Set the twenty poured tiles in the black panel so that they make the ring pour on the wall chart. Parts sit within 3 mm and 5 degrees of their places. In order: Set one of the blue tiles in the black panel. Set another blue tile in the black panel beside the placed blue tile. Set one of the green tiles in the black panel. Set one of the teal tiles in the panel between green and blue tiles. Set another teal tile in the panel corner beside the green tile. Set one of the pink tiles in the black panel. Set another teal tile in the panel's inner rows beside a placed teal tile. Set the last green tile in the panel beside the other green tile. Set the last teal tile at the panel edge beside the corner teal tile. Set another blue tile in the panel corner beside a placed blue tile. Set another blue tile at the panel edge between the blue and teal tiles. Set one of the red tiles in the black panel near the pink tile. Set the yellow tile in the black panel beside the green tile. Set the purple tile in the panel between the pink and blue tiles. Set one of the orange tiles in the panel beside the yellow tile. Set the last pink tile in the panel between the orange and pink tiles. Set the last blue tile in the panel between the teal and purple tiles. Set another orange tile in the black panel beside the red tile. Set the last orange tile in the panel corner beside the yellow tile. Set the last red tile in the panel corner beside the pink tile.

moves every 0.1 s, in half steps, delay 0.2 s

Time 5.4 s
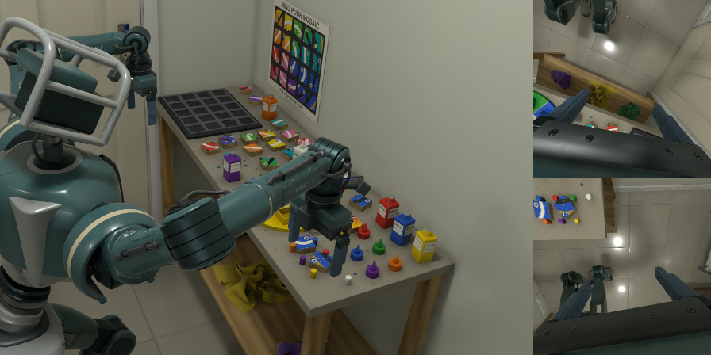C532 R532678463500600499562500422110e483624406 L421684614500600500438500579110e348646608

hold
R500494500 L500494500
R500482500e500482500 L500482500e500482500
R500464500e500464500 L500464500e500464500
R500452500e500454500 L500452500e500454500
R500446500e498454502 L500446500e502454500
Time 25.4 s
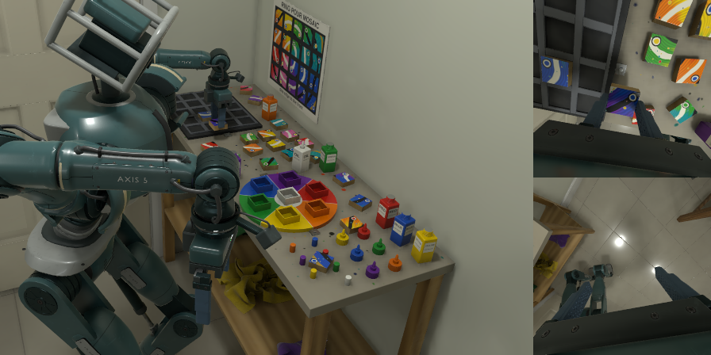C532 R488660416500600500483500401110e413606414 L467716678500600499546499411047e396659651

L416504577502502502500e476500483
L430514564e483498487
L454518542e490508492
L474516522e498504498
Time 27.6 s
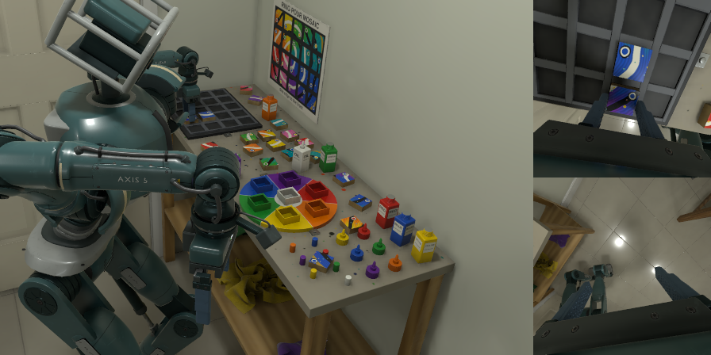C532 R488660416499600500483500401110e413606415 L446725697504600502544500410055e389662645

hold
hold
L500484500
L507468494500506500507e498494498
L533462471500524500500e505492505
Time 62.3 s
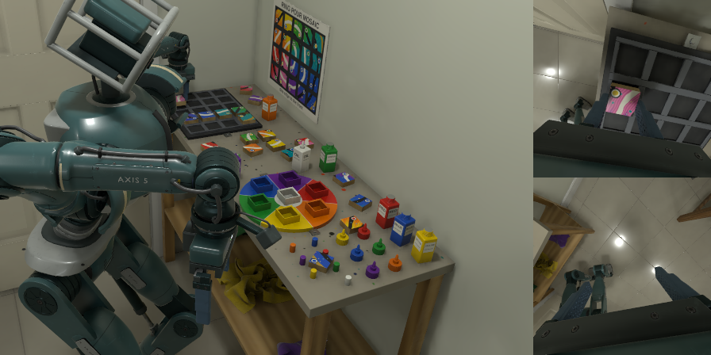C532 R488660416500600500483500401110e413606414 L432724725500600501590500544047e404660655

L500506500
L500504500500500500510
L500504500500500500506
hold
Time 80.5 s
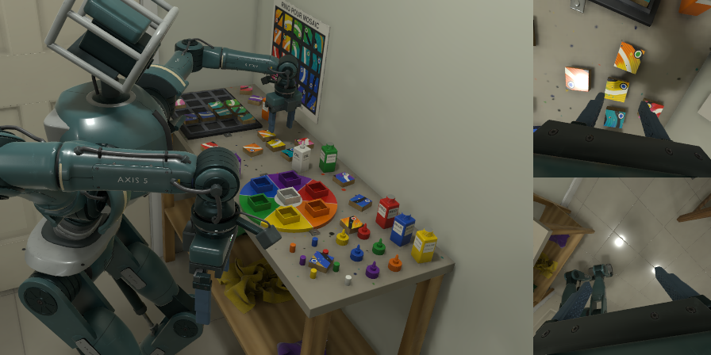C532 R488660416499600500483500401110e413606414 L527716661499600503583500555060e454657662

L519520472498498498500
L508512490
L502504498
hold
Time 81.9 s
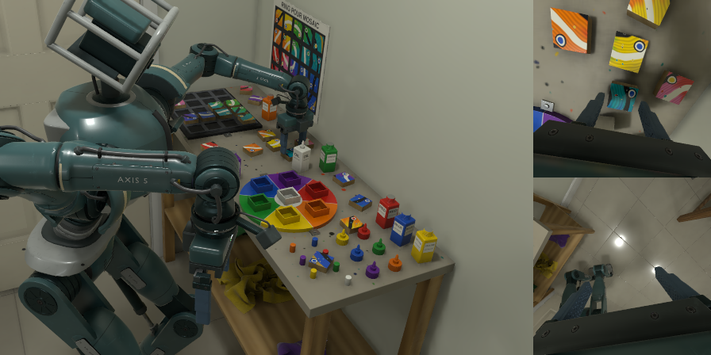C532 R488660416499600500483500401110e413606414 L533726651500600500582500557060e460658660

L500504500
hold
hold
hold
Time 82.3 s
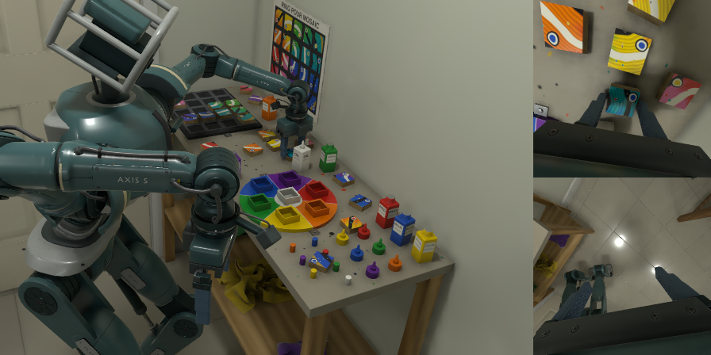C532 R488660416500600500483500401110e413606414 L533729651500600500582500557048e460658660

hold
L500500500500500500492
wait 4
L500484500
L496466503500504500500
L477450519500520500500
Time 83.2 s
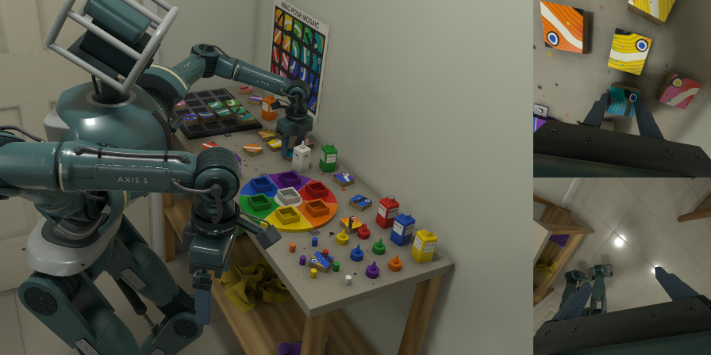C532 R488660416499600500483500401110e413606414 L533727651500600500582500557047e460658660

L455442540500542500500
L433450559498562500500
Re500498500 L419466572498576500500e415498512
L412480578500582502500e411504506
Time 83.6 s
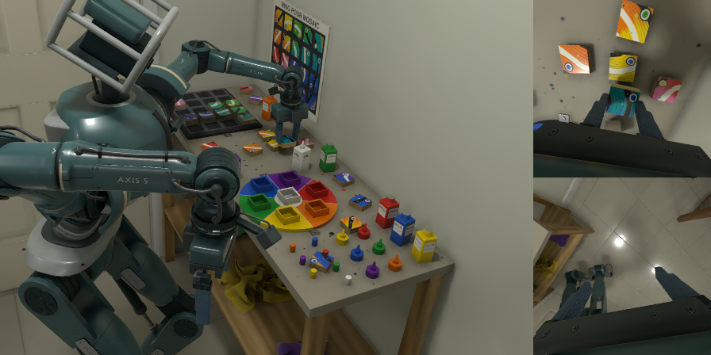C532 R488660416499600500483500401110e413606414 L524717659500600500595500532047e450656663

L412488576500586502500e416504501
L410494578500586502500e422500496
L412496578500584502500e427500493
L410502578500584502500e432500490
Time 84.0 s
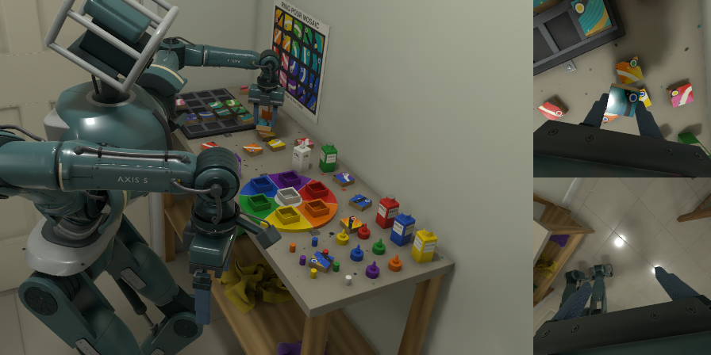C532 R488660416499600500483500401110e413606414 L505714675500600500596500470047e431657663

L412508578500584500500e438500488
L422514567500576500500e450500488
L434516557502564502500e465502491
L457518538502542502500
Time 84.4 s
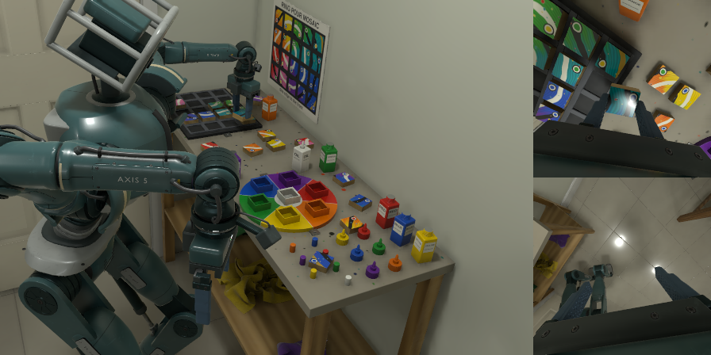C532 R488660416500600500483500401110e413606414 L487715691500600499563499422047e418657661

L476518521500524502500
L491512508500510500500
hold
hold
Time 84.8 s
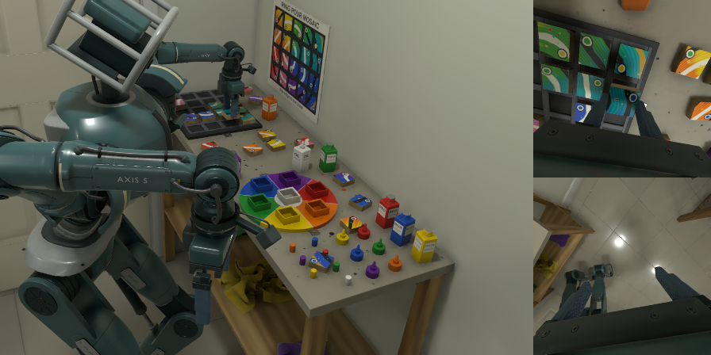C532 R488660416499600500483500401110e413606414 L481719697500600500544500410047e416657660

hold
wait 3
L500512500
L500524502
L500528502
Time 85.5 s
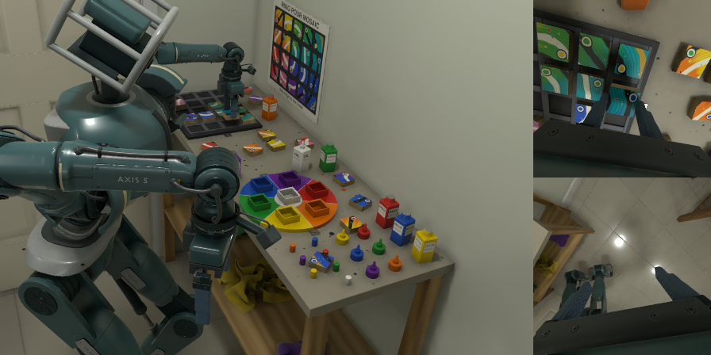C532 R488660416500600500483500401110e413606414 L481720697500600500545500410047e416657660

L500524500
L500518500
L500514500
L500508500
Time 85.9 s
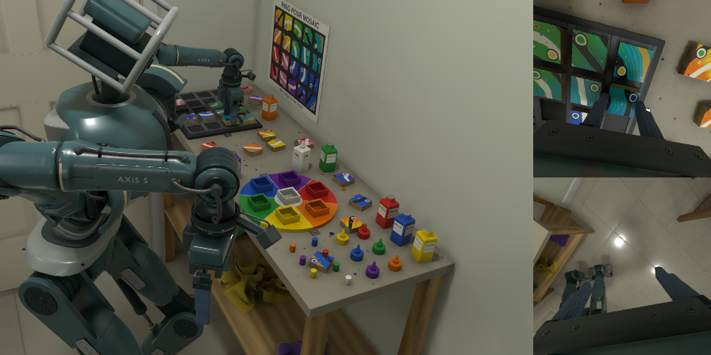C532 R488660416500600500483500401110e413606414 L481725697500600500545500410047e416658660

L500504500500502500510
L500502500500502500506
L500502500500500500500
hold
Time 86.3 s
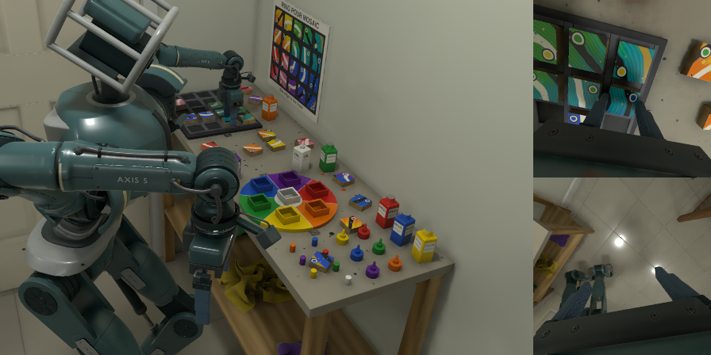C532 R488660416500600500483500401110e413606414 L481726697500600500544500410047e416658660

hold
hold
hold
hold
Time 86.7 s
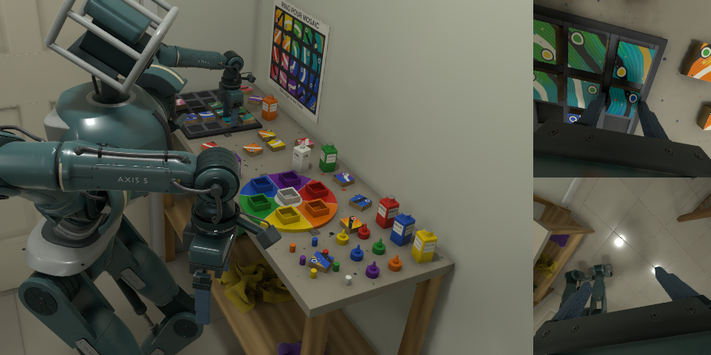C532 R488660416500600500483500401110e413606414 L481726697500600500544500410053e416658660

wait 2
L500484500
L504470491500502500504
L516462460500506500500e489500496
L531464424500510500500e491500498
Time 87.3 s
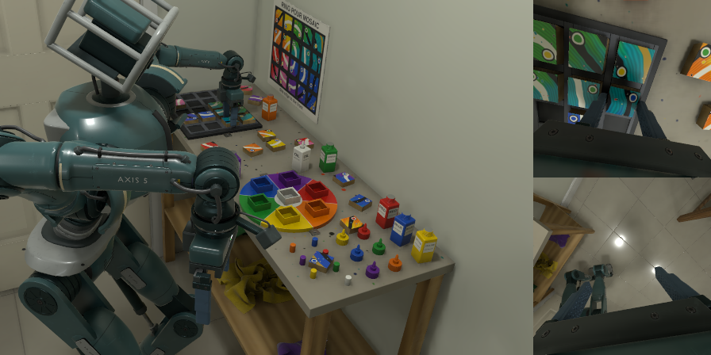C532 R488660416499600500483500401110e413606414 L481724697500600500544500410053e416657660

L542472397500514500500e500498500
L547480384498518500500e511498504
L548484380498520500500e522500508
L550488379498518500500e535500509
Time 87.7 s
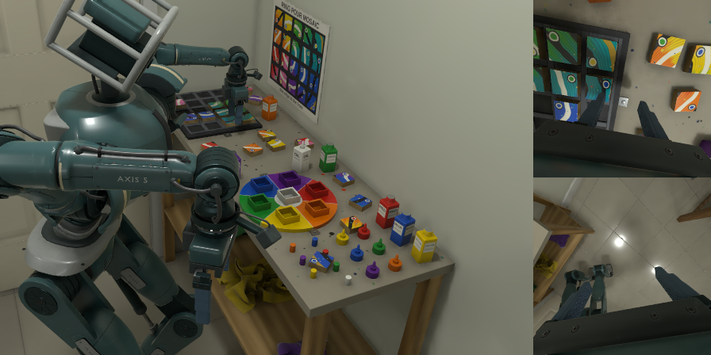C532 R488660416500600500483500401110e413606414 L488717679500600501536501407057e416657660

L548490378498518500500e546498513
L548492380498518500500e558500512
L548494380498518500500
L548494378498518498500
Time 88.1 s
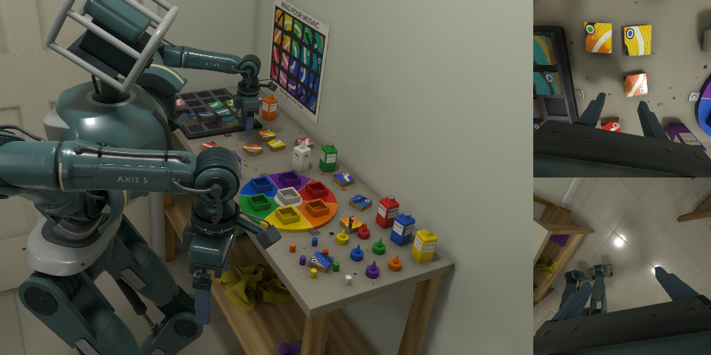C532 R488660416499600500483500401110e413606414 L498714653500600500523500403057e425657662

L548496378498518500500
L548496380498518500500
L548498378498520500500
L548498378498520498500
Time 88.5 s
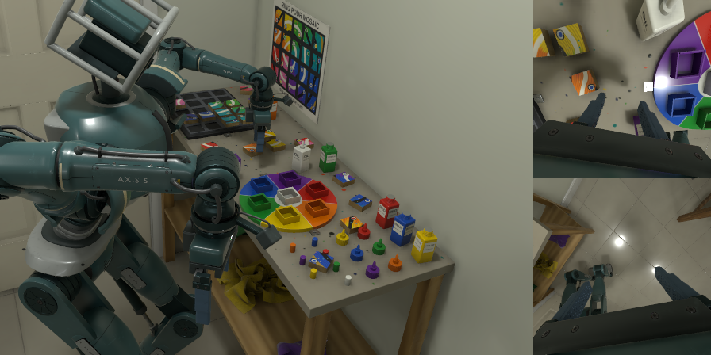C532 R488660416500600500483500401110e413606414 L508713628500600500509500400057e446656663

L548498378500518498500
Re500498500 L548500380500518500500e623496452
L548502380498518500500e620492440
L548500380498518498500
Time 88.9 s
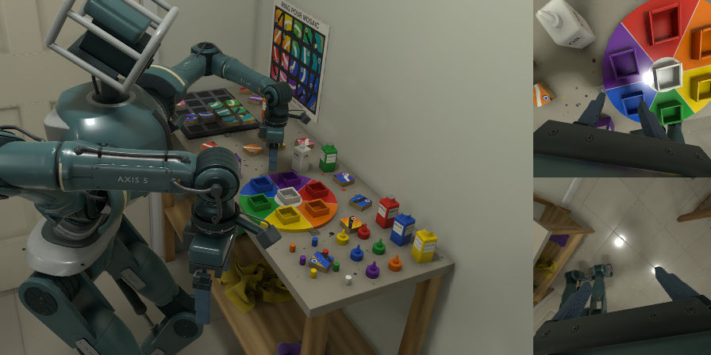C532 R488660416500600500483500401110e413606414 L518713601500600500495500400057e472657656

L546502378500518500500
L546502380500518500500
L548504378498518498500
L548506380498520498500
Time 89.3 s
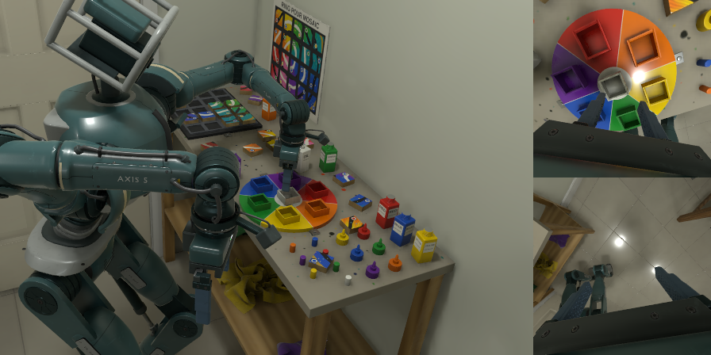C532 R488660416500600500483500401110e413606414 L529713575499600501482501402057e496657638

L548506380500520498500e567498392
L546508380500518500500
L546510380500518498500
L547514382498518498500
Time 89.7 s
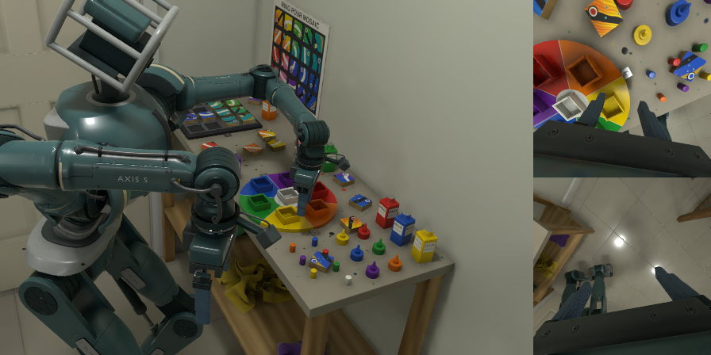C532 R488660416499600500483500401110e413606414 L539714549500600500468500405057e510657615

L544516397498516498500
L535518415500514498500
L525518442500510498500
L516518468500506498500
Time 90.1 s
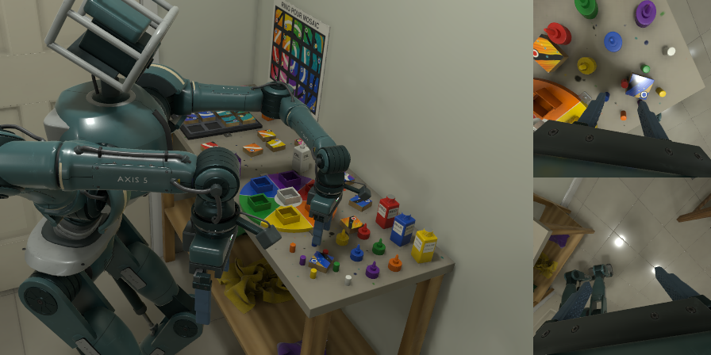C532 R488660416499600500483500401110e413606414 L548717526499600500457500410057e516659591

L508512490
hold
hold
hold
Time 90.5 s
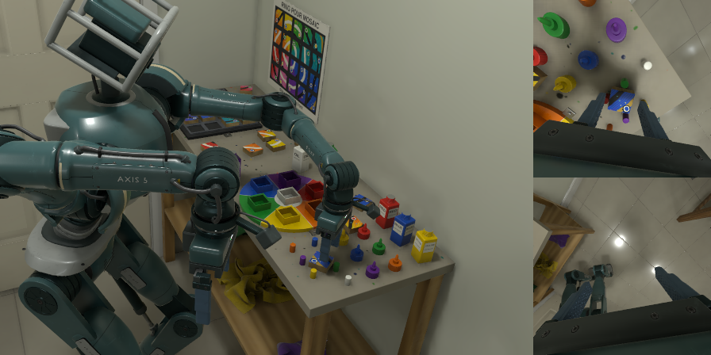C532 R488660416499600500483500401110e413606414 L551720519500600500453500412057e516661586

hold
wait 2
L502512500
L502526498
L502528498
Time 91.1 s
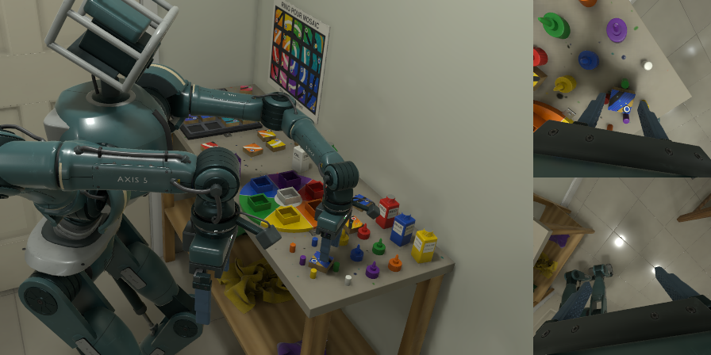C532 R488660416500600500483500401110e413606414 L551720519500600500453500412057e516661586

L500522498
L500520500
L500522500
L500518500
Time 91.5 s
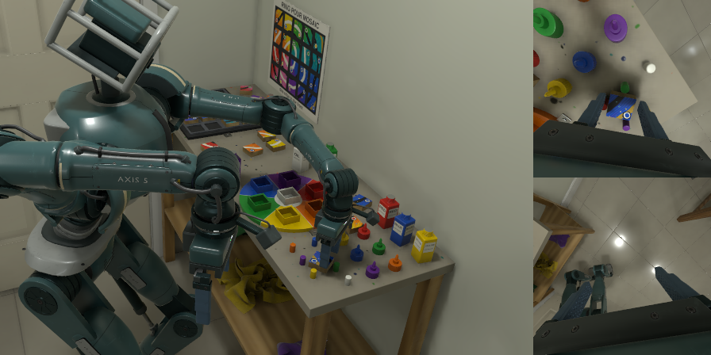C532 R488660416500600500483500401110e413606414 L551725519500600500453500411057e516664585

L500510500500500500483
L500504500
hold
hold
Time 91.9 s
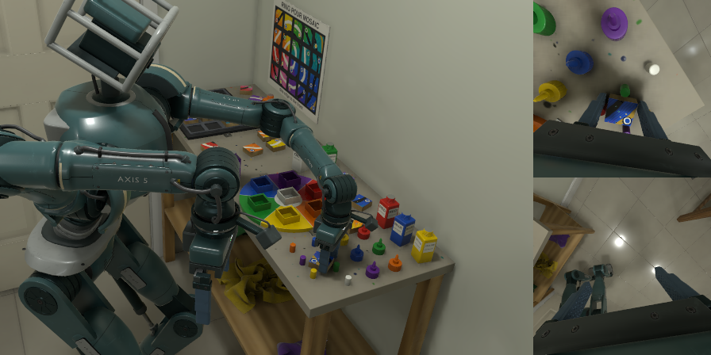C532 R488660416500600500483500401110e413606414 L551728519500600500453500412048e515665584

hold
L500502500500500500492
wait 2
L500500500
hold
L500496500
L500490500
L500482500
L500474500
L500468500
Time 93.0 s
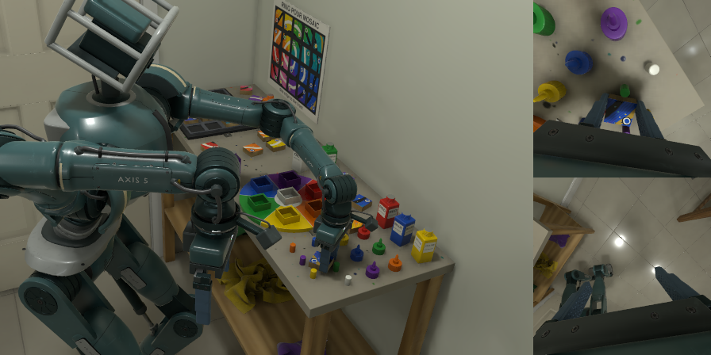C532 R488660416499600500483500401110e413606414 L551728519500600500453500412047e515665585

L500464502
L498470502
L495470507500498502500
L484454532500494502500
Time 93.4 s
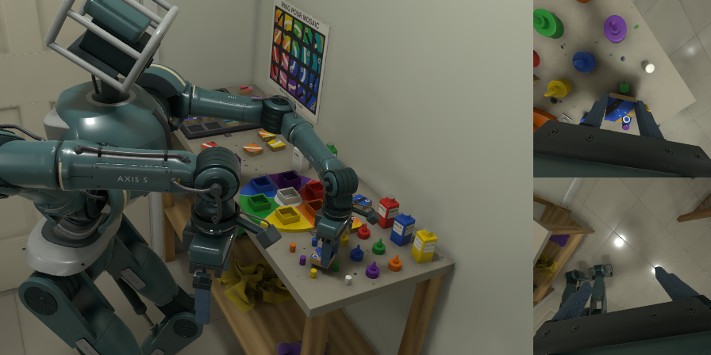C532 R488660416500600500483500401110e413606414 L551722519500600500453500412047e516662585

L468442560500490500500
L452446586500486500500
L441456600500484502500
L437466609500482502500
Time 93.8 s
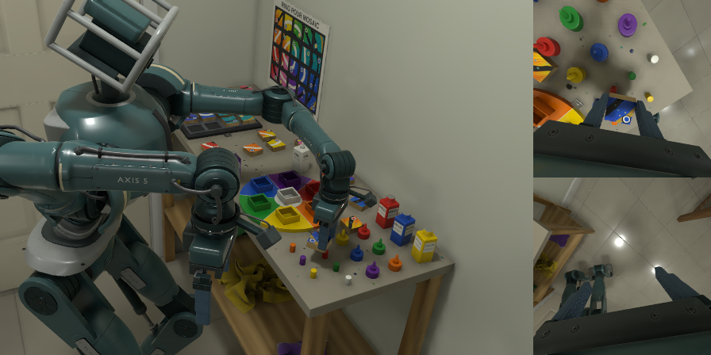C532 R488660416499600500483500401110e413606414 L546712528501600500458500409047e515656600

L435472612500482502500
L435478612500482502500e444486614
L435482612500482502500
L436486614501482504500
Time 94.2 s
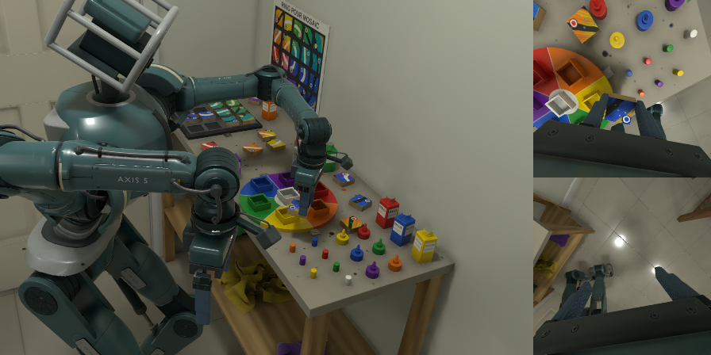C532 R488660416499600500483500401110e413606414 L533705551501600499470500405047e505653625

L436486614502482502500
L436488614502480502500
L434490616500480502500
L434492616500482502500
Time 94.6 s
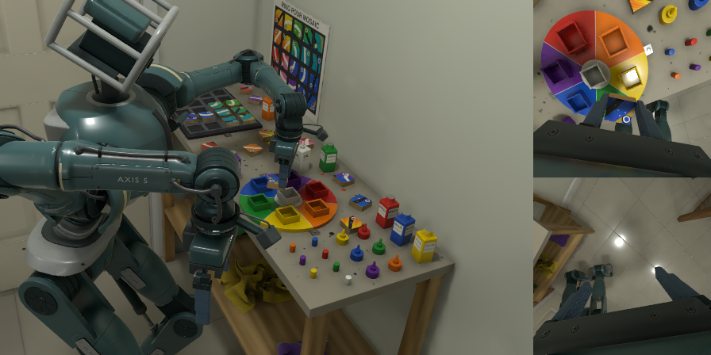C532 R488660416499600500483500401110e413606414 L519702575501600500483500401047e487653646

L434494614500482502500
L436496615502482502500
L436496615502482502500
L434498616500480502500e346518518
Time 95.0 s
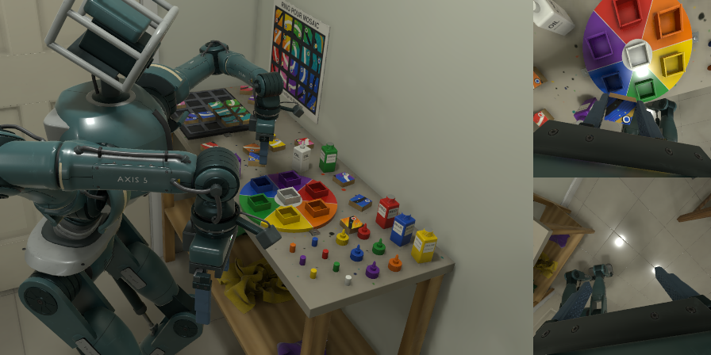C532 R488660416499600500483500401110e413606414 L505700599500600500497500400047e457655661

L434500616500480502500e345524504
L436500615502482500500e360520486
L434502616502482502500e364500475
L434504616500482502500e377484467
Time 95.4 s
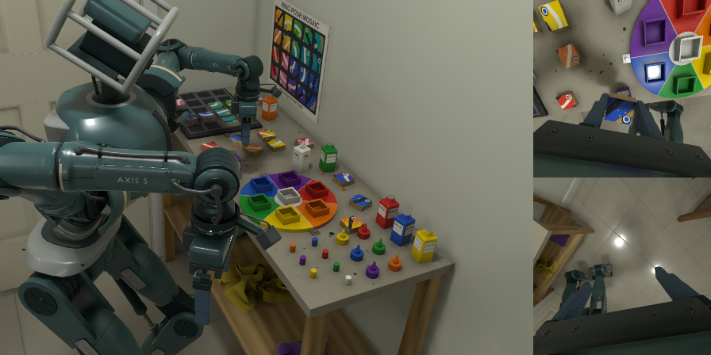C532 R488660416499600500483500401110e413606414 L492700624500600499511499401047e425659662

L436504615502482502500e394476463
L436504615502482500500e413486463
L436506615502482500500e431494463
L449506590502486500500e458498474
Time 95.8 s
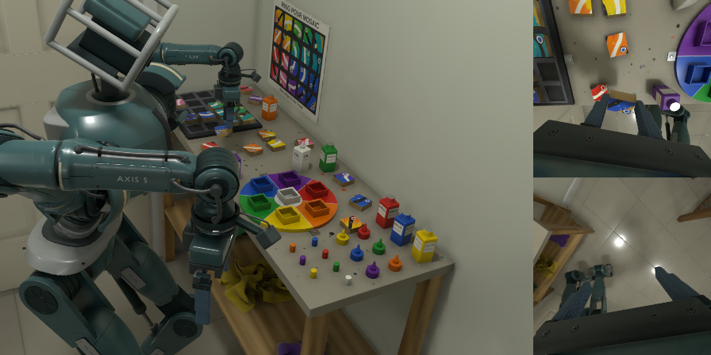C532 R488660416499600500483500401110e413605414 L478701648500600500525500403039e402656654

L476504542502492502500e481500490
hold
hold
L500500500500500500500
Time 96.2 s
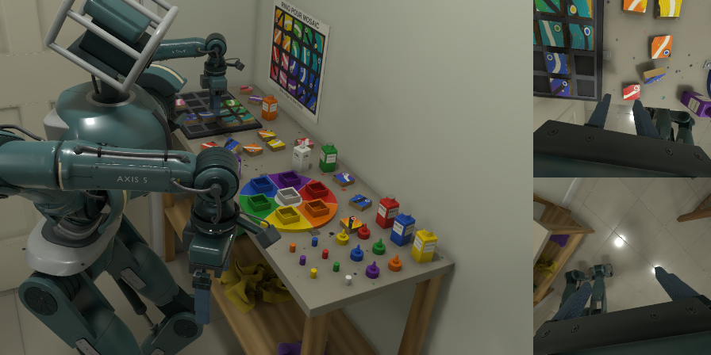C532 R488660416500600500483500401110e413606414 L469702663500600500533500406039e396656651

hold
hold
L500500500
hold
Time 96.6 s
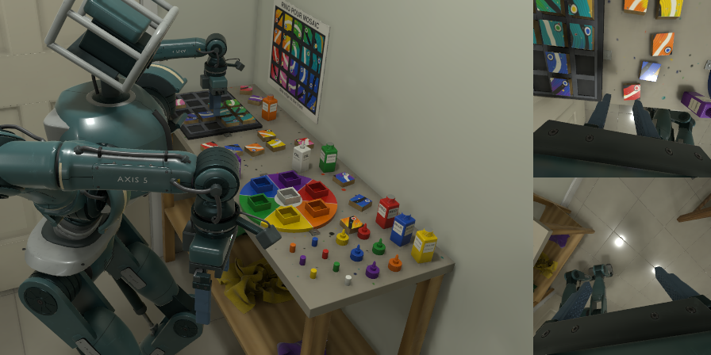C532 R488660416500600500483500401110e413606414 L469702663500600500533500406039e396656651

hold
L505490497500500500521
L514480491500498500500
L537488474500494500500
L559506459500490500500
L564540456500490500500
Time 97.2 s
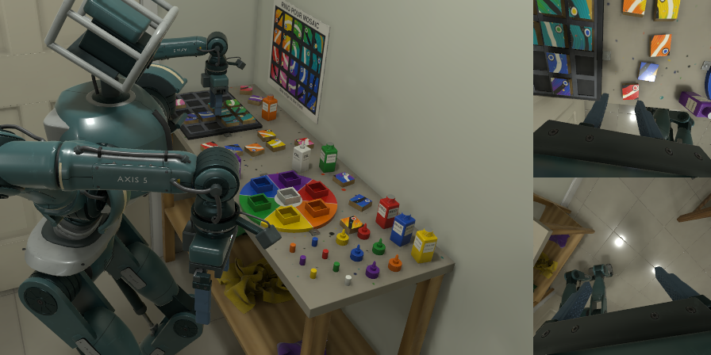C532 R488660416500600500483500401110e413606414 L471699662500600500534500406056e399655653

L555570462500492500500e550506524
L535582474500494500500e536510517
L519574486500496498500
L507556494
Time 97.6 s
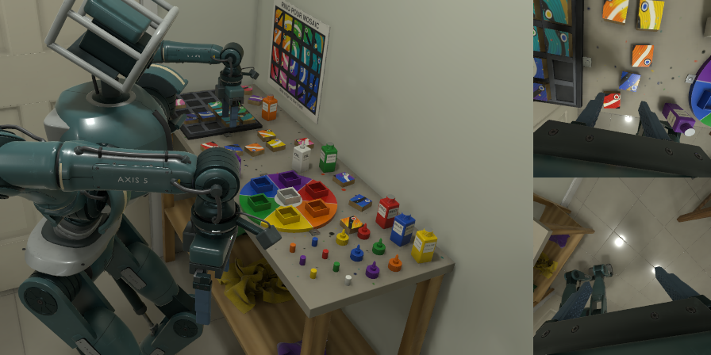C532 R488660416499600500483500401110e413606414 L484709653499600500540500408060e410656658

L502534498
L500516500
hold
hold
